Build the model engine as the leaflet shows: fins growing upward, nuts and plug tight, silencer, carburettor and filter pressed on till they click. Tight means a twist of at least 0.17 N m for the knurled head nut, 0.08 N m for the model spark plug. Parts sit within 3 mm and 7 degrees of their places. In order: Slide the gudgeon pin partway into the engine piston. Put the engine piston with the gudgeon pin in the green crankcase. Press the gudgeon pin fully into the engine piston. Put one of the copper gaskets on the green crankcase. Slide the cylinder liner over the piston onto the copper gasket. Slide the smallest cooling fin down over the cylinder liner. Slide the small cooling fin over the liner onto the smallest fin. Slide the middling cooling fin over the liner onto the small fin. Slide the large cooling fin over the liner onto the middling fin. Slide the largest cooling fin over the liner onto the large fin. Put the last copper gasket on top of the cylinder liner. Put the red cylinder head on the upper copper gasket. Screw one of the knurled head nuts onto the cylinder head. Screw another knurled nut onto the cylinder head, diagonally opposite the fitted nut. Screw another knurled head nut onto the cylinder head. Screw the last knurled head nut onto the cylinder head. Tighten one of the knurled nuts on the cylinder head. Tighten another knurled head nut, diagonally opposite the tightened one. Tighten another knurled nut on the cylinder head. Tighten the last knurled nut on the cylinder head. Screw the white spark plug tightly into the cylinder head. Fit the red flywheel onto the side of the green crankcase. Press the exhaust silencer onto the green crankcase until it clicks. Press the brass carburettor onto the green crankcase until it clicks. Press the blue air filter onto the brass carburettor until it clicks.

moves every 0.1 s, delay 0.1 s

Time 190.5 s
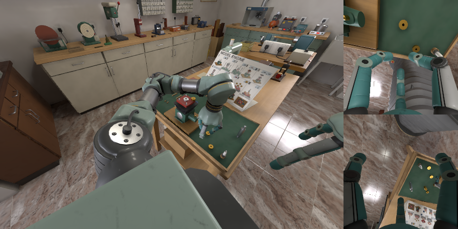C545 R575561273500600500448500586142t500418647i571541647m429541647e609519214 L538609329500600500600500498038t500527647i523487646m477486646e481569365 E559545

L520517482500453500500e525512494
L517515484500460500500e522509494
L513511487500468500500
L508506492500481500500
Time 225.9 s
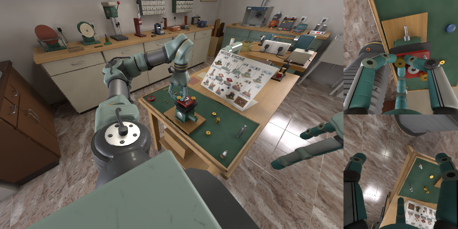C545 R575561273500600500448500586142t500418647i571541647m429541647e609518214 L508591375500600500555500583018t500516646i516491646m485493646e442553362 E559545

L498499498501570500500
L498499498501569500500
L497499498501569500500
L497498499500569501500
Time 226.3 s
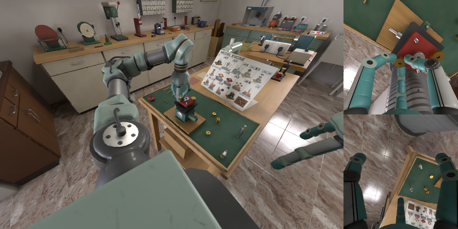C545 R575561273500600500448500586142t500418647i571541647m429541647e609518214 L508591374501600500598499517018t500516646i517492646m485493646e441552362 E559545

L498499499500570501500t500490495m516502494
L498498499500569500500
L498499499500569500500
L498498500501569500500
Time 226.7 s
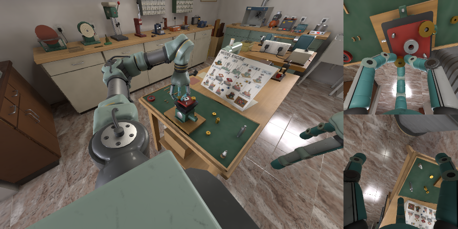C545 R575561273500600500448500586142t500418647i571541647m429541647e609518214 L508591374500600500575500434018t500516646i518492646m486492646e441551362 E559545

L498499500501570500500
L499499500501570500500
L499499500500558500500t500495498i493503497m507502497
L499499500500536500500t500501500i499500500m500501500
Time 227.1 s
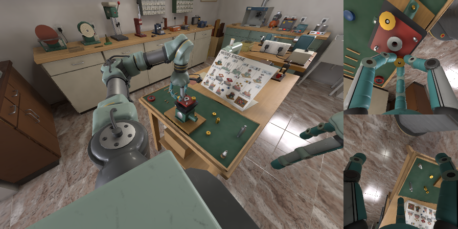C545 R575561273500600500448500586142t500418647i571541647m429541647e609518214 L508591374500600500504500400018t500516646i518492646m486492646e441551362 E559545

Lt500502500i501500500m499499500
L500499499t500503500i502499500m498498500
Lt500503500i503499500m498497500
Lt500502500
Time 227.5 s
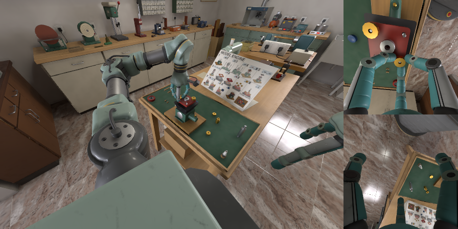C545 R575561273500600500448500586142t500418647i571541647m429541647e609518214 L508591374500600500482500402022t500519646i519491646m484491647e441551361 E559545

Lm499499500
Li504499501
L500496498
L500493498i505499501
L500492498500488500500i505499501
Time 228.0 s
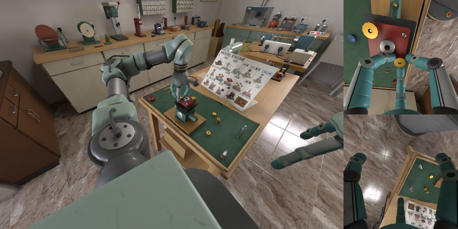C545 R575561273500600500448500586142t500418647i571541647m429541647e609518214 L508591374500600500483500402025t500520646i520490646m483490647e441551361 E559545

L500494499500467500500
L500496499500446500500
L500498499500434500500t500501500i498500500m498499500
L500498499500431500500t500502500i496500500
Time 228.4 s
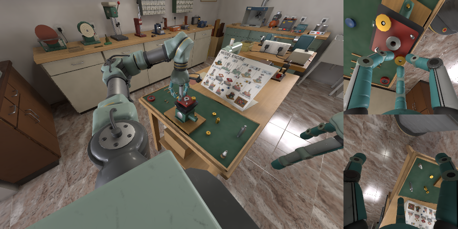C545 R575561273500600500448500586142t500418647i571541647m429541647e609518214 L508590374500600500521500402028t500520646i524490646m483490647e442551362 E559545

L500498499500430500500
L500498499500430500500i497499500
L500499499500430500500m499500500
L500499499500430500500
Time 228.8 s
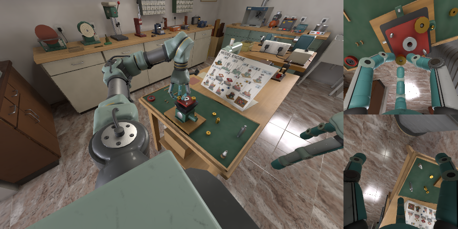C545 R575561273500600500448500586142t500418647i571541647m429541647e609518214 L508589374500600500585500448028t500522646i520489646m481489647e442551362 E559545

L500499499500430500500
L499498499500430500500
L499498499500430500500
L499498499500430500500
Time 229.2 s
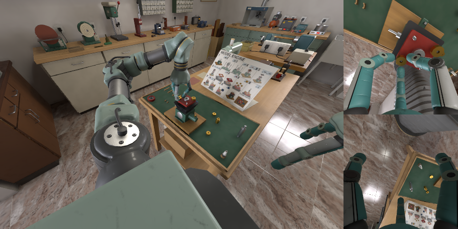C545 R575561273500600500448500586142t500418647i571541647m429541647e609518214 L508590375500600500597500526028t500522646i519489646m480489647e442552362 E559545

L499499498500430500500
L500499498500430500500
L500499498500430500500e502501501
L499498499500430500500
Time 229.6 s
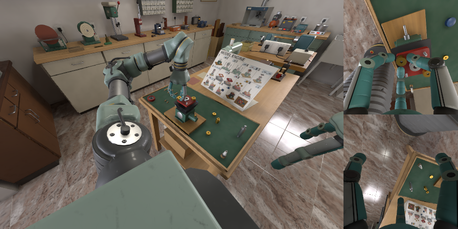C545 R575561273500600500448500586142t500418647i571541647m429541647e609518214 L508590374500600500539500592028t500522646i519489646m480489647e442554362 E559545

L499498499500429500500
L499498499500429500500
L499499498500430500500
L499499498500430500500
